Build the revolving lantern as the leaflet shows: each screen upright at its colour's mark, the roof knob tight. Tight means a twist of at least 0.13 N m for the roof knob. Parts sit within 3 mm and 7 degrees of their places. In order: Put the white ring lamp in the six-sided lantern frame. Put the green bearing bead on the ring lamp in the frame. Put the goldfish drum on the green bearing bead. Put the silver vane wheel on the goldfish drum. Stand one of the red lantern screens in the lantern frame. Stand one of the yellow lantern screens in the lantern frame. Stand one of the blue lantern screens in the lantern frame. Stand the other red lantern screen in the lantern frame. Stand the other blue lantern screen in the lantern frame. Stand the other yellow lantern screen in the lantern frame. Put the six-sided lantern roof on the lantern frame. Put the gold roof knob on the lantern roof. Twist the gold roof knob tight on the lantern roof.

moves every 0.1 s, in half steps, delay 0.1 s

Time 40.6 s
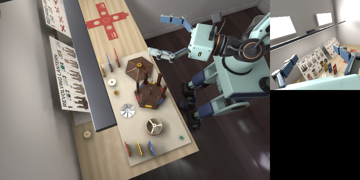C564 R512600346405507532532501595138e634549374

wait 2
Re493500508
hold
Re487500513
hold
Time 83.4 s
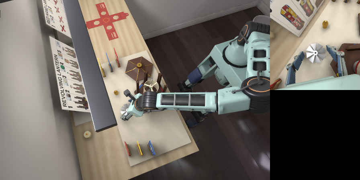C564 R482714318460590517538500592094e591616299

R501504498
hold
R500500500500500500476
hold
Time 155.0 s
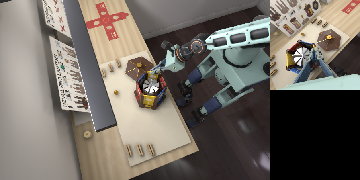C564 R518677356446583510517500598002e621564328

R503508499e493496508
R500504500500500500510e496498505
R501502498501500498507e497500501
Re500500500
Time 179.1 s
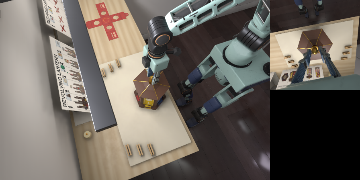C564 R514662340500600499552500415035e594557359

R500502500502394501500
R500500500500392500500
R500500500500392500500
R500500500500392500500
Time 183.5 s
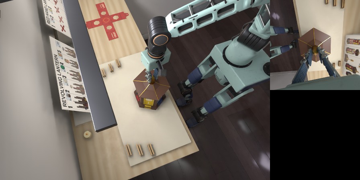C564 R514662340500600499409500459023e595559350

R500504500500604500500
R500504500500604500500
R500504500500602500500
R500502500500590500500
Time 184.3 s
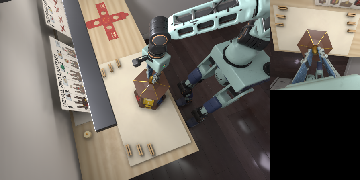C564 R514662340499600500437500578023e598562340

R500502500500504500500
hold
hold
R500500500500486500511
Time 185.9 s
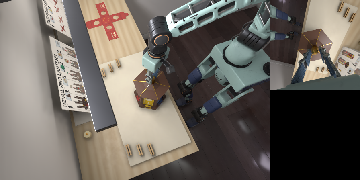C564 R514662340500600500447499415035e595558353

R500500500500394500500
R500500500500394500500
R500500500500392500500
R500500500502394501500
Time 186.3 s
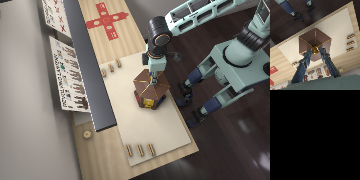C564 R514662340500600499524499403035e594557357

R500500500502394501500e499500508
R500502500500394500500
R500502500500394500500
R500500500500392500500
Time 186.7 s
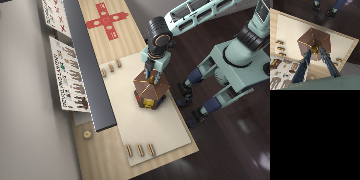C564 R514662340500600499587500450035e593557360

R500500500500394500500
R500500500500392500500
R500500500502392501500
R500500500502394501500
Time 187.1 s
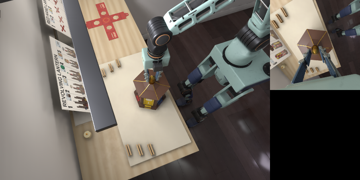C564 R514662340500600499596500528035e592557364

R500500500500398500500
R500500500500416500500
R500500500500434500500
R501500498500464500500
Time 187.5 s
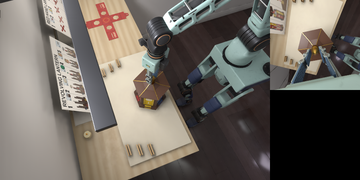C564 R514662340500600500556500583035e591557366

R500500500
hold
R500500500500502500479
R500500500
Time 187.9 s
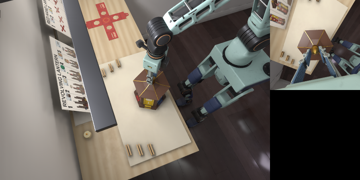C564 R514662340500600500547500588035e591557367

hold
hold
hold
hold
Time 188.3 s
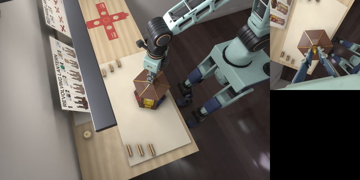C564 R514662340500600500548500588023e591557367

R500500500499502502500
R500502500499514502500
R500504500500534500500
R500506500498564499500
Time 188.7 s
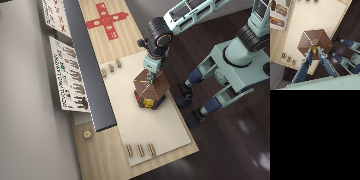C564 R514662340500600500554500584023e591557367

R500506500498590499500
R500506500498602499500e504500480
R500506500500606500500
R500504500500606500500
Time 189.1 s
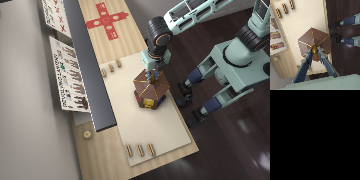C564 R514662340500600499595500532023e592557364

R500504500500604500500
R500504500500604500500
R500504500498606499500
R500504500498604499500
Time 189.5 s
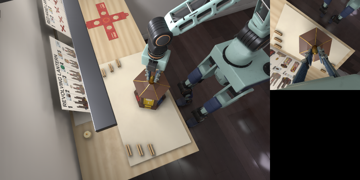C564 R514662340500600500590500456023e593557361

R500504500500606500500
R500504500498604499500
R500504500498606499500
R500504500498606499500
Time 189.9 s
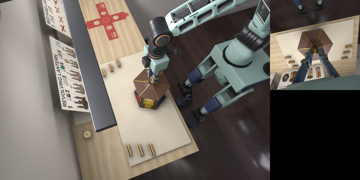C564 R514662340499600500533500405023e594557358

R500504500498606499500e504506476
R501504498498604499500
R501504498498604499500
R500504500498606499500
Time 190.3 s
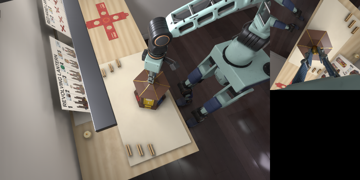C564 R514662340499600500455500411023e595558354

R500504500498604499500
R501502498498604499500
R501502498498606499500
R501502498498604499500
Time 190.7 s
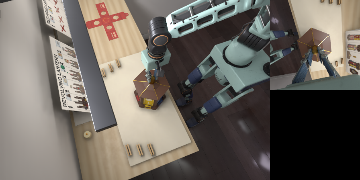C564 R514662340500600500405500468023e596559350

R501502498500604500500
R499502497500602500500e507512466
R499502497500602500500
R499502497500586500500
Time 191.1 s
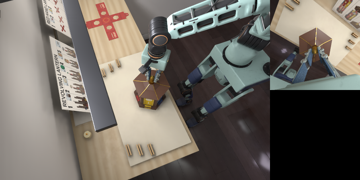C564 R514662340500600500411500545023e597561344

R499502497500568500500
R499502497500546500500
R499502497498526499500
R498502499498512499500
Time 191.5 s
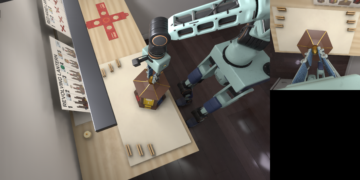C564 R515663340500600500439500579023e598563339

R499502497500504500500
hold
hold
R498500499500484500512
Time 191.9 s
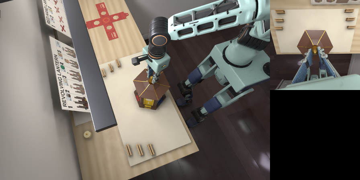C564 R515663340500600500442500582023e598563339

R498498499500466500500
R500498500500436500500
R502498501500408500500
R502498501500396500500
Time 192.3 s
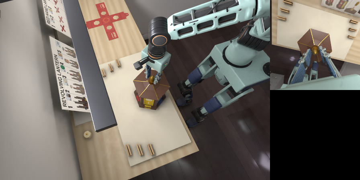C564 R514662340500600500417500556035e597562341

R500500500500394500500
R498500499500394500500
R500500500502392501500
R500500500499396502500
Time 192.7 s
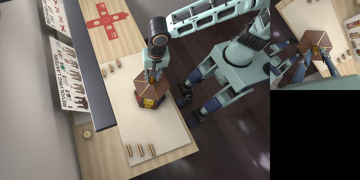C564 R514662340500600500402500479035e596560348

R500500500500394500500
R499500502500394500500
R500500500500394500500e497496514
R500500500500394500500
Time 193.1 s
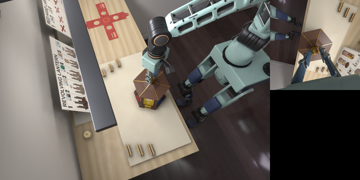C564 R514662340500600499447499415035e595558353

R500502500502394501500
R500500500502394501500
R502500501500394500500
R500500500500394500500
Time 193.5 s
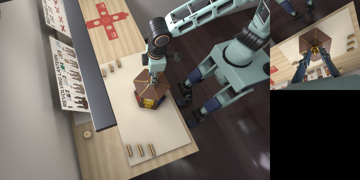C564 R514662340500600500524500403035e594557356

R500500500500394500500
R500500500500394500500
R500500500500394500500
R500500500500394500500
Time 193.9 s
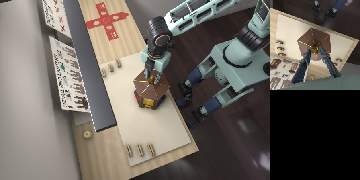C564 R514662340500600499587500450035e593557360

R500500500500394500500
R500500500502394501500
R500500500502396501500
R500500500500394500500
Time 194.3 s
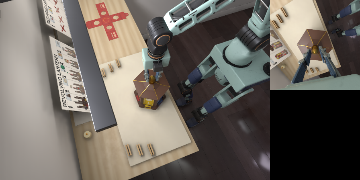C564 R514662340500600500596500528035e592557364

R500500500500398500500e499500508
R499500502500414500500
R500500500500434500500
R500500500500466500500
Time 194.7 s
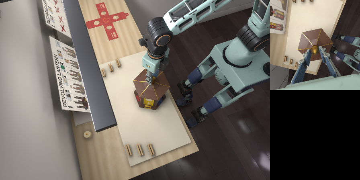C564 R514662340500600500556500583035e591557366

R500500500500488500500
hold
R500500500500500500479
hold
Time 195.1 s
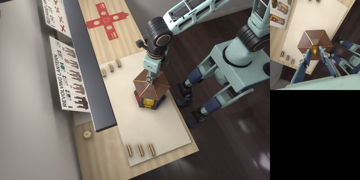C564 R514662340500600500547500588035e591557367

hold
hold
hold
hold
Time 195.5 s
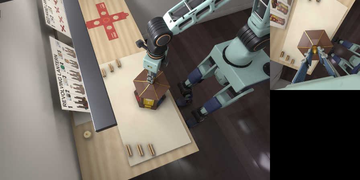C564 R514662340500600500547500588024e591557367

R501502498500504500500
R501504498500516500500
R501506498500534500500
R501506498498564499500
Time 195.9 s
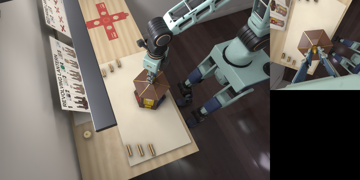C564 R514662340500600500554500584023e591557366

R500506500498592499500
R501506498500604500500
R501506498500604500500
R501506498500604500500
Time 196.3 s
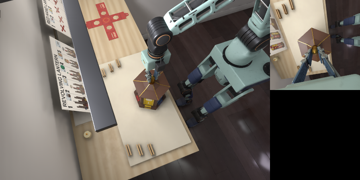C564 R514662340500600500594500533023e591557364

R501506498500606500500
R501506498498606499500
R501506498498606499500e506502479
R501506498500604500500
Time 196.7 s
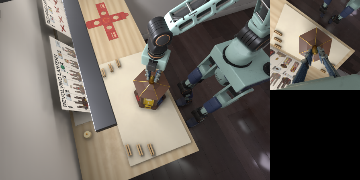C564 R514662340500600499590500456023e592557362

R499506497500606500500
R498506499498604499500
R498506499498606499500
R498506499498606499500
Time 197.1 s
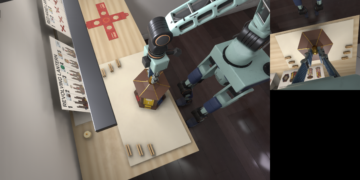C564 R515662340499600499533500406023e594557358

R498504499498606499500
R498504499498606499500
R498504499498606499500
R498504499498604499500
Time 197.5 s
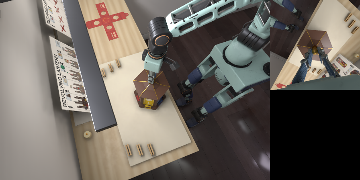C564 R515662340500600500456500410023e595558354

R498504499498604499500e504506474
R500504500500604500500
R500504500500606500500
R500504500500606500500
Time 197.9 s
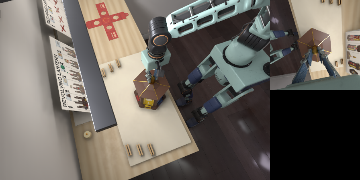C564 R514662340500600499406500467023e596559349

R500504500500606500500
R500504500500606500500
R500504500500604500500
R500504500498588499500
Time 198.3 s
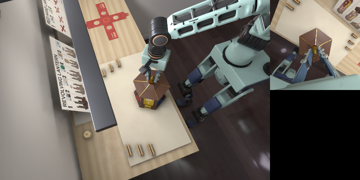C564 R514663340500600500410500544023e597561344

R500502500498568499500
R500502500500548500500
R500502500501530498500
R500502500501514498500
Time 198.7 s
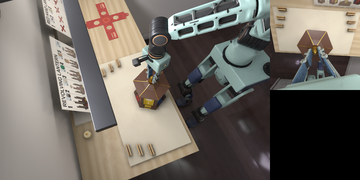C564 R514663340499600499439500579023e598562340

hold
hold
R500500500500486500511
R500498500500468500500
